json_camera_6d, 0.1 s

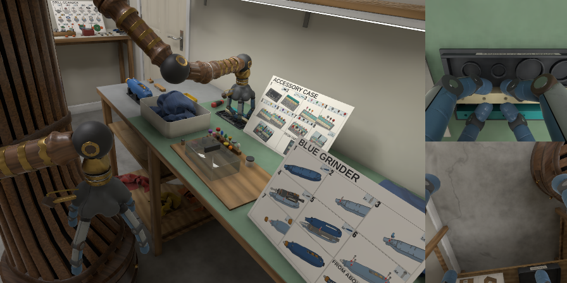R -274 240 763, -7 86 50, 34 -45 83, 195, tips 0 -110 179, 109 0 179, 0 109 179, -109 0 179. L 145 -132 1524, 1 84 55, -98 -9 15, 25, tips 0 22 178, 22 1 178, -1 -22 178, -23 -1 178. Base. Camera 663, 7 -86 -50
{"right": {"position": [-0.274, 0.240, 0.763], "rotation": [-0.939, -0.228, 0.258, 0.337, -0.450, 0.827], "gripper": 0.195, "thumb": [0.000, -0.110, 0.179], "index": [0.109, 0.000, 0.179], "middle": [0.000, 0.109, 0.179], "ring": [-0.109, 0.000, 0.179]}, "left": {"position": [0.145, -0.132, 1.524], "rotation": [-0.176, 0.540, -0.823, -0.984, -0.088, 0.154], "gripper": 0.025, "thumb": [0.000, 0.022, 0.178], "index": [0.022, 0.001, 0.178], "middle": [-0.001, -0.022, 0.178], "ring": [-0.023, -0.001, 0.178]}, "base": [0.000, 0.000, 0.000]}

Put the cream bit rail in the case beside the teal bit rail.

{"right": {"position": [-0.274, 0.240, 0.762], "rotation": [-0.939, -0.227, 0.259, 0.337, -0.450, 0.827], "gripper": 0.195, "thumb": [0.000, -0.110, 0.179], "index": [0.109, 0.000, 0.179], "middle": [0.000, 0.109, 0.179], "ring": [-0.109, 0.000, 0.179]}, "left": {"position": [0.142, -0.134, 1.527], "rotation": [-0.178, 0.539, -0.823, -0.984, -0.089, 0.154], "gripper": 0.010, "thumb": [-0.001, 0.015, 0.175], "index": [0.012, -0.005, 0.173], "middle": [0.005, -0.013, 0.174], "ring": [-0.014, 0.005, 0.173]}, "base": [0.000, 0.000, 0.000]}
